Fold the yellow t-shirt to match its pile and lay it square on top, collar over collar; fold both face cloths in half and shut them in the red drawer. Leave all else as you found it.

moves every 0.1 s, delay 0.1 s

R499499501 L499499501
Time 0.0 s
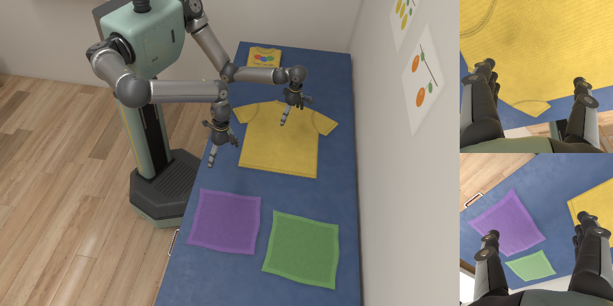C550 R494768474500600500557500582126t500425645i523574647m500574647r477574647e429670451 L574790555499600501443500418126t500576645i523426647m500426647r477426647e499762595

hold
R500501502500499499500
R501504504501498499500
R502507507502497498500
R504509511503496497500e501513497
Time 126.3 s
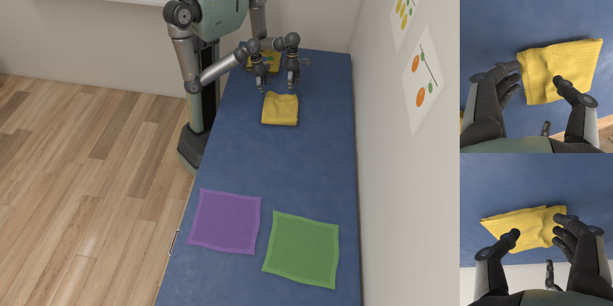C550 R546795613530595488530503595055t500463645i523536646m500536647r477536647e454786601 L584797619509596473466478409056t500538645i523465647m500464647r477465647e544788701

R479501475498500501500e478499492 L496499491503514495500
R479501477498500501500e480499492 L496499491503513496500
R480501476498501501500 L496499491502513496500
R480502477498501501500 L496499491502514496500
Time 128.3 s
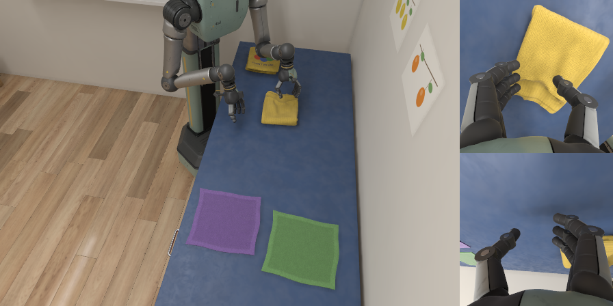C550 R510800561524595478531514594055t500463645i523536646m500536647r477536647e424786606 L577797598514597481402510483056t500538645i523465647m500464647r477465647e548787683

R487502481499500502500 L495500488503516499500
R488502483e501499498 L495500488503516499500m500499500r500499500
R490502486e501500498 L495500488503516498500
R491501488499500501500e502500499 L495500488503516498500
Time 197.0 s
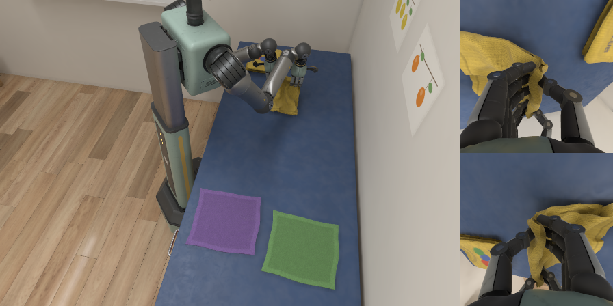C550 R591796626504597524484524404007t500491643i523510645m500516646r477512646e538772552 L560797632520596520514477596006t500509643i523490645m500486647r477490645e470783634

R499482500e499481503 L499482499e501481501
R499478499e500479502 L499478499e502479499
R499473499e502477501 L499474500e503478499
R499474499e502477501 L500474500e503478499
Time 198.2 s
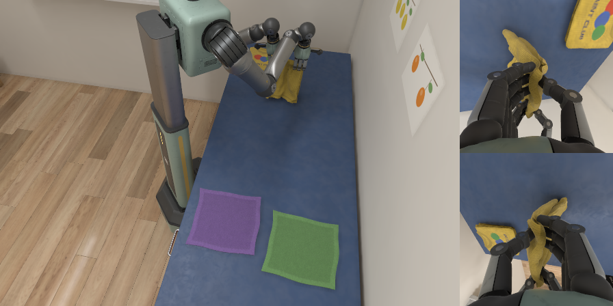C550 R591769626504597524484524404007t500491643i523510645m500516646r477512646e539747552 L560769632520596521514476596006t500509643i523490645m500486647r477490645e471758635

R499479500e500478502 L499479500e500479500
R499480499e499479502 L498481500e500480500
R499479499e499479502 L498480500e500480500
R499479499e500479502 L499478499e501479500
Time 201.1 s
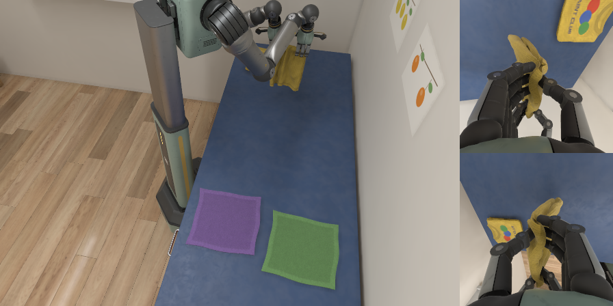C550 R591749627504597524484524404007t500491643i523510645m500516646r477512646e535726553 L560750632520596521514476596006t500509643i523490645m500486647r477490645e470736635

hold
B501501503
B503505514
B507511529
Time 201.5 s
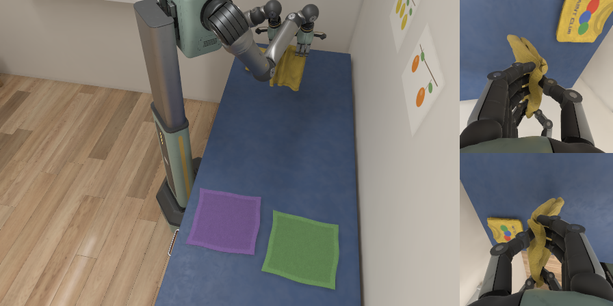C550 R590749628504597524485524404007t500491643i523510645m500516646r477512646e536726553 L559749633520596521513476596006t500509643i523490645m500486647r477490645e470736635

B511516544
B514521556
B516524566
B516526569
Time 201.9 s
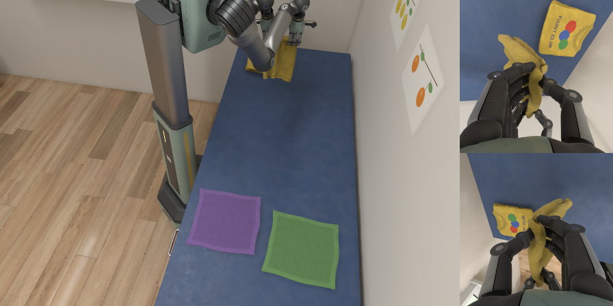C550 R580749656500597524499524403007t500491643i523510645m500516646r477512646e536726571 L549750656517596524499476597005t500509643i523490645m500486647r477490645e461736644

B516525568
B515524565
B513520555
B510516543
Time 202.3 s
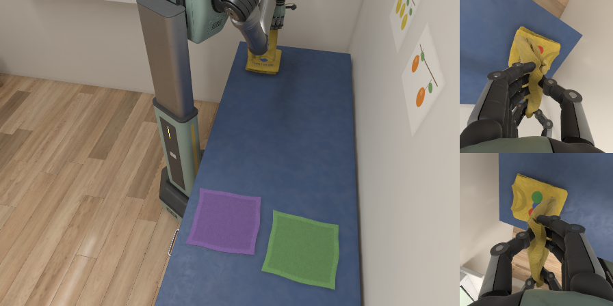C550 R558749692496597523518524405007t500491643i523510645m500516646r477512646e533726600 L527750686512596527480476595005t500509643i523490645m500486647r477490645e443736656

B507510529
B503504513
hold
hold
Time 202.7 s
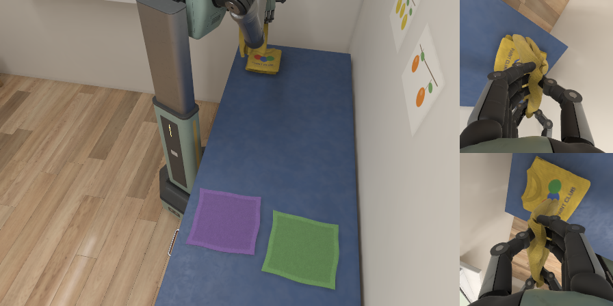C550 R548749704494597523525524406007t500491643i523510645m500516646r477512646e529726613 L518750696510596527473476593005t500509643i523490645m500486647r477490645e435736661

hold
hold
hold
hold
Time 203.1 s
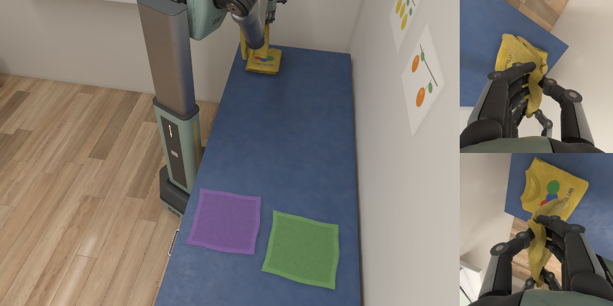C550 R549749703494597523525524406007t500491643i523510645m500516646r477512646e529726613 L519750695510596528473476593005t500509643i523490645m500486647r477490645e435736660

hold
hold
hold
hold
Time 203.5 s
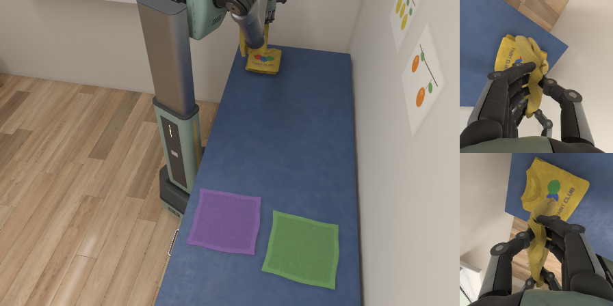C550 R549749703494597523525524406007t500491643i523510645m500516646r477512646e529726613 L518750695510596528473476593005t500509643i523490645m500486647r477490645e435736661

hold
hold
hold
hold
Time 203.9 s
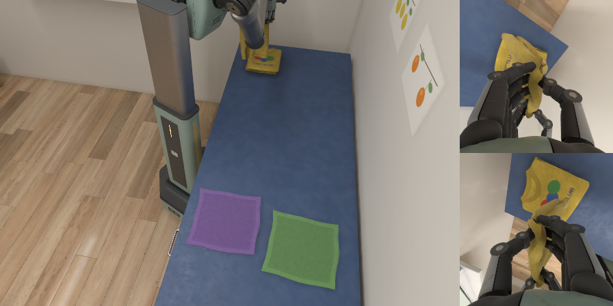C550 R549749703494597523525524406007t500491643i523510645m500516646r477512646e529726613 L518750695510596528473476593005t500509643i523490645m500486647r477490645e435736661

hold
hold
hold
hold
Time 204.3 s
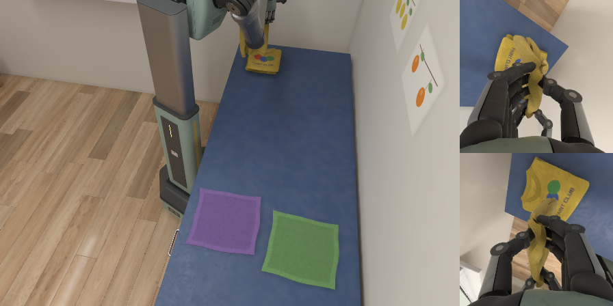C550 R549749703494597523525524406007t500491643i523510645m500516646r477512646e529726613 L518750695510596528473476593005t500509643i523490645m500486647r477490645e435736661

hold
hold
hold
hold
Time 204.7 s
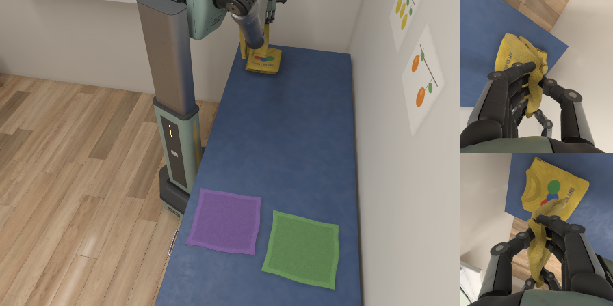C550 R549749703494597523525524406007t500491643i523510645m500516646r477512646e529726613 L518750695510596528473476593005t500509643i523490645m500486647r477490645e435736661

hold
hold
hold
hold
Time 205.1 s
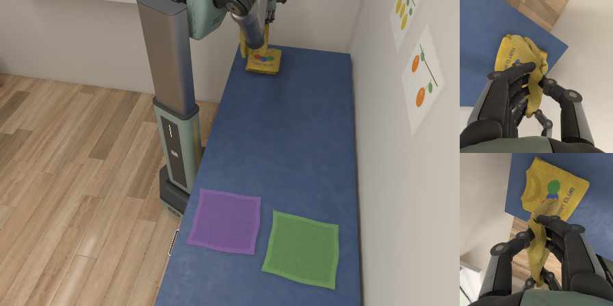C550 R549749703494597523525524406007t500491643i523510645m500516646r477512646e529726613 L518750695510596528473476593005t500509643i523490645m500486647r477490645e435736661

hold
hold
hold
hold
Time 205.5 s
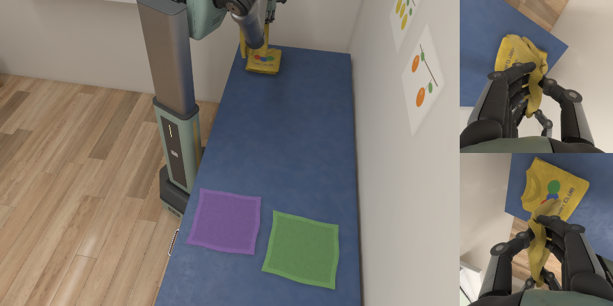C550 R549749703494597523525524406007t500491643i523510645m500516646r477512646e529726613 L518750695510596528473476593005t500509643i523490645m500486647r477490645e435736661

hold
hold
hold
hold
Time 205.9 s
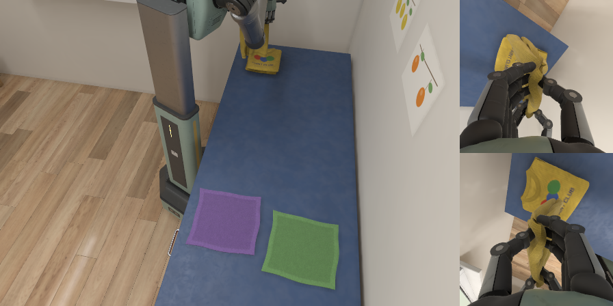C550 R549749703494597523525524406007t500491643i523510645m500516646r477512646e529726613 L518750695510596528473476593005t500509643i523490645m500486647r477490645e435736661

hold
hold
hold
hold
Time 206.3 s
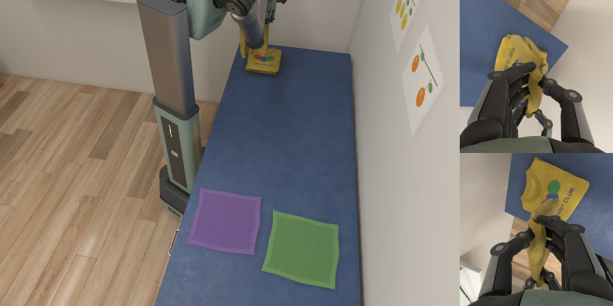C550 R549749703494597523525524406007t500491643i523510645m500516646r477512646e529726613 L518750695510596528473476593005t500509643i523490645m500486647r477490645e435736661

hold
hold
hold
hold
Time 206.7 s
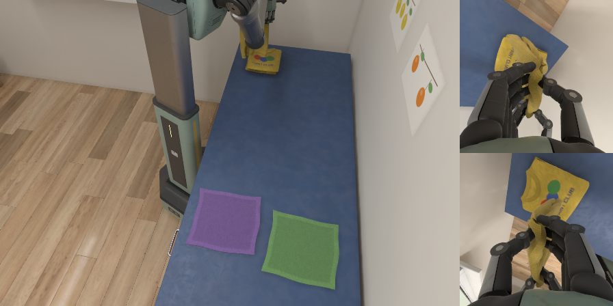C550 R549749703494597523525524406007t500491643i523510645m500516646r477512646e529726613 L518750695510596528473476593005t500509643i523490645m500486647r477490645e435736661

hold
hold
hold
Re495501501
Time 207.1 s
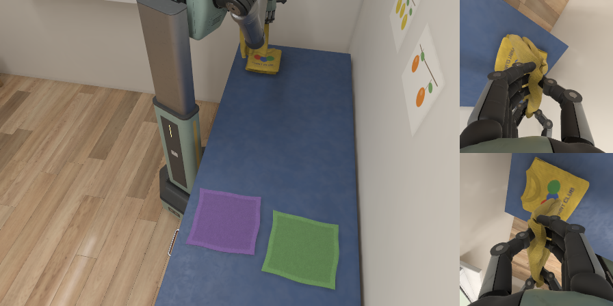C550 R549749703494597523525524406007t500491643i523510645m500516646r477512646e529726613 L518750695510596528473476593005t500509643i523490645m500486647r477490645e435736661

R499499499
Re490502500
Re488503500
R500499499 L500499500
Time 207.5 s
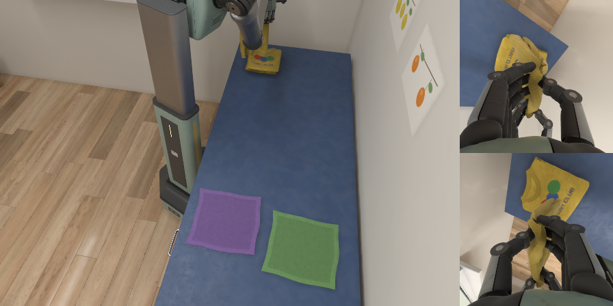C550 R549749703494597523525524406007t500491643i523510645m500516646r477512646e527727613 L519749695510596528473476593005t500509643i523490645m500486647r477490645e435736661

R501498501501501500500 L501499502501501499500
R504498503502502500500 L503498506502502499500
R506498506502503500500 L504497509502502500500
R507497508502504500500 L506496512502503500500
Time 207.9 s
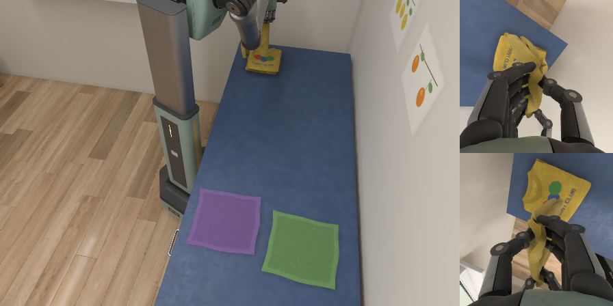C550 R550748704494597525523526406007t500491643i523510645m500516646r477512646e525727613 L519749697511595529475474593005t500509643i523490645m500486647r477491645e435736661

R508496509503504500500 L508496513503504500500
R509496509503505500500 L509497514503504500500
R509496510503505500500 L508496515503505500500
R509497511503504499500 L508497515503505500500
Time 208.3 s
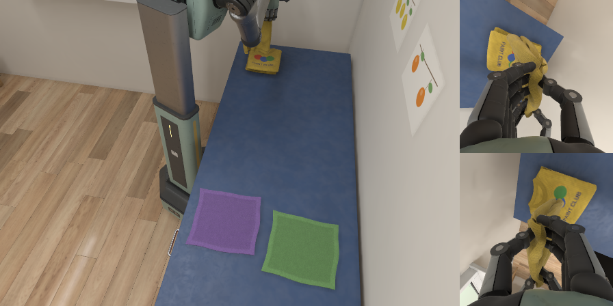C550 R554747709496596529516529406007t500491643i523510645m500516646r477512646e525725616 L523748704512594532481471594005t500509643i523490645m500486647r477491645e438734664

R508497511503504499500 L508497516503504500500
R509497511503505499500 L508497516503504500500
R508498510503505499500 L508497516503504500500
R508498511502505499500 L509497516502504499500
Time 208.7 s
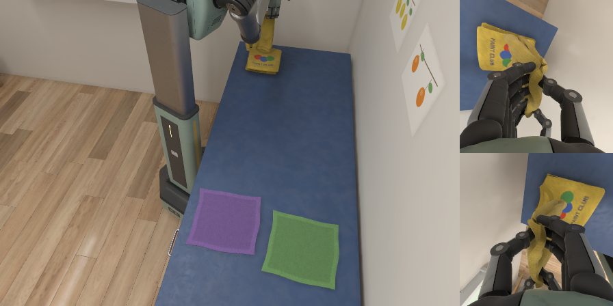C550 R558746715499594533510533406007t500491643i523510645m500516646r477511646e524723619 L527747711514593535487467594005t500509643i523490645m500486647r477491645e441732667

R509498511502505500500 L509498516502504499500
R509498511502504500500 L508498516502504500500
R508498511502504499500 L508498516502504500500
R508499512502504499500 L509499516502504499500
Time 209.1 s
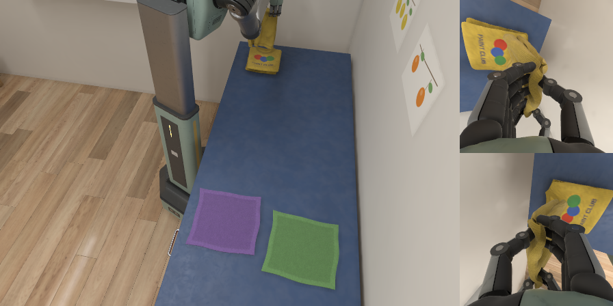C550 R562746720501593536504536407007t500491643i523510645m500516646r477511646e524720623 L531747719516592536493465593005t500509643i523490645m500486647r477491645e444730669

R508499513501504499500 L509498517502504499500
R508499513501505499500e502489511 L509498518501505500500
R510499513502505499500e503488510 L509499519501505500500
R510500513502504500500e503487512 L510499519502504500500
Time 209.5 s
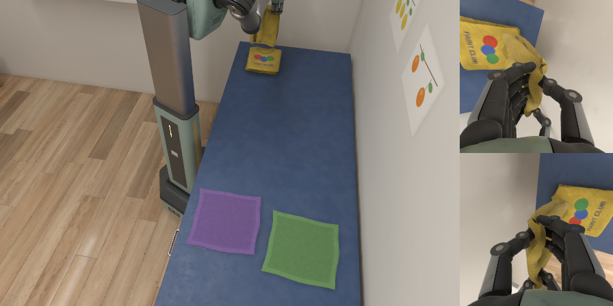C550 R566746727504593537498537407007t500491643i523509645m500516646r477511646e524715628 L535747728519591536499463593005t500509643i523490645m500486647r477491645e447727672

R509499514501504500500 L510499518502504500500
R507499513501504499500 L509499517501504499500
R507498513501504499500 L508498517501504499500
R506499512501504500500 L506499516501503500500
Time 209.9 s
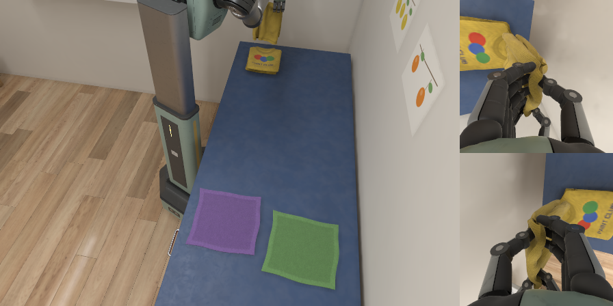C550 R570746733507592538493539408007t500491643i523509645m500516646r477511646e525710632 L539747736521591536505462592005t500509643i523490645m500486647r477491645e451724675

R506499511501503500500e507485509 L505499515501502500500
R504500510501503499500e507487508 L504499514501502500500
R503500509e506486509 L503499512501502500500
R501501508500502500500e505485509 L502501511500502499500
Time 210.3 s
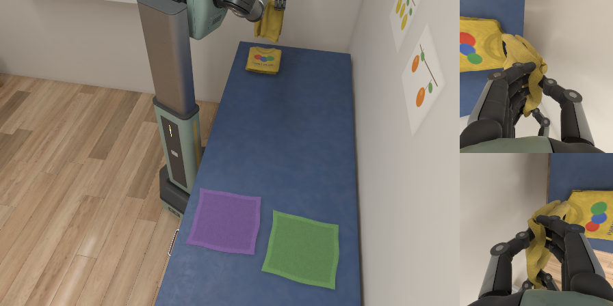C550 R572747739509592538488539409007t500491643i523509645m500516646r477511646e527705636 L541747743522590536508461592005t500509643i523490645m500486647r477491645e453720678

R501501507 L502502510500502499500
R501503507500501500500 L502503509
R501504507501501500500 L501504509500501500500
R501504506501501500500 L501505508
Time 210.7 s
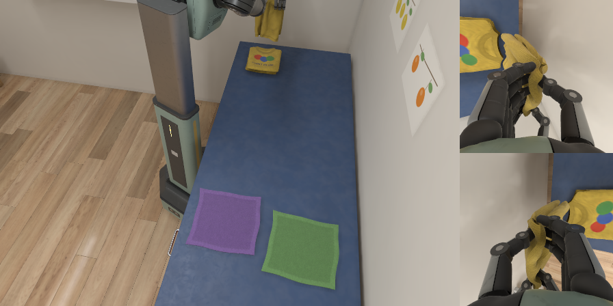C550 R573748743510592538487539409007t500491643i523509645m500516646r477511646e528699639 L542749748524590536510461592005t500509643i523490645m500486647r477491645e455718680

R500504504 L501504506501501500500
R500503502 L500503504
R500502500 L500502501
R500500499 L500500500
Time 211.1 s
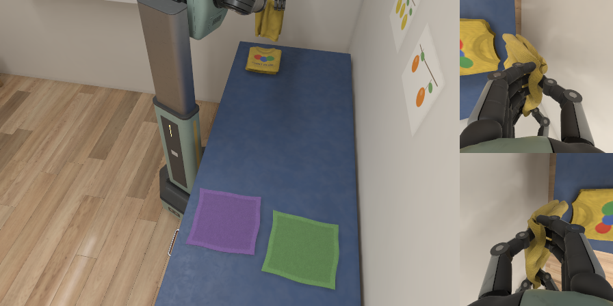C550 R574750746510592538486539409007t500491643i523509645m500516646r477511646e529695641 L543751751524590536511461591005t500509643i523490645m500486647r477491645e455717682

hold
hold
hold
hold
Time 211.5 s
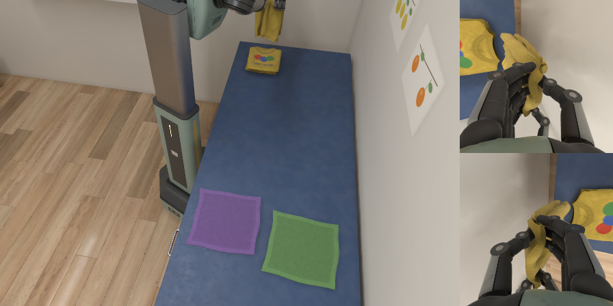C550 R574750746510592538486539409007t500491643i523509645m500516646r477511646e530695642 L543751751524590536511461591005t500509643i523490645m500486647r477491645e455716682

L499499498
R500498496
L499498498
R499498496500501500500 L499498498
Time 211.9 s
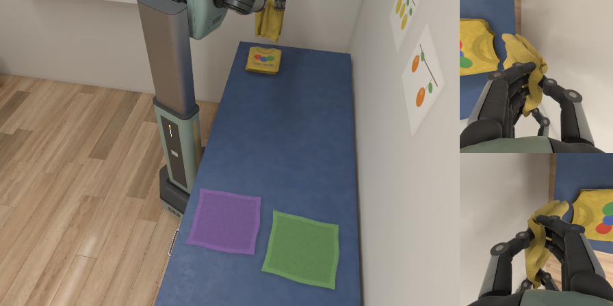C550 R574750746510592538486539409007t500491643i523509645m500516646r477511646e530695641 L543751751524590536511461591005t500509643i523490645m500486647r477491645e455716682

hold
hold
R500499498
hold
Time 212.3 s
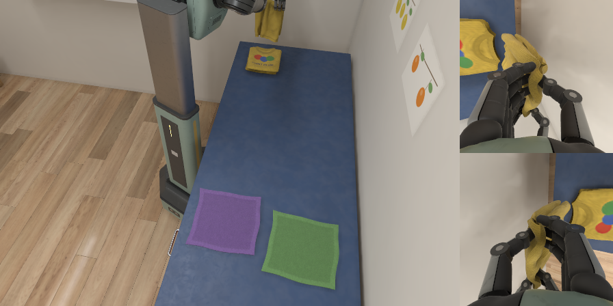C550 R574750746510592538485539409007t500491643i523509645m500516646r477511646e529695641 L543751751524590536511461591005t500509643i523490645m500486647r477491645e455717682

hold
hold
hold
hold
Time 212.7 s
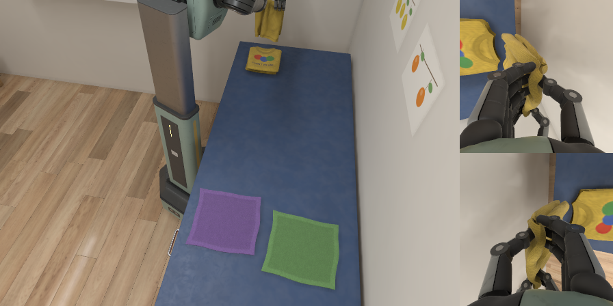C550 R574750746510592538485539409007t500491643i523509645m500516646r477511646e529695641 L543751751524590536511461591005t500509643i523490645m500486647r477491645e455717682

hold
hold
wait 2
R499501498 L499502498
R499505498500499500500 L499505498
